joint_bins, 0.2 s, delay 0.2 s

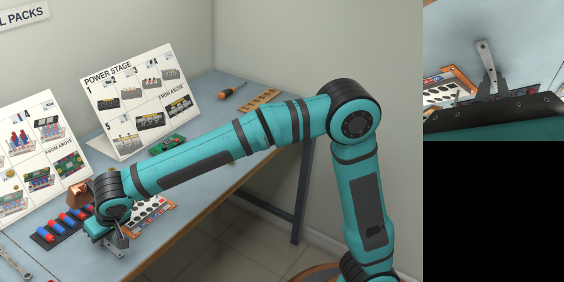R joints -91 12 100 -22 55 63, 112 752 17, 30 25 -92, -63 77 0, 15. Camera -718 566 850, 83 -10 -55, -13 -99 -1

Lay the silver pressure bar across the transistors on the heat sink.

128 126 124 130 134 125 19
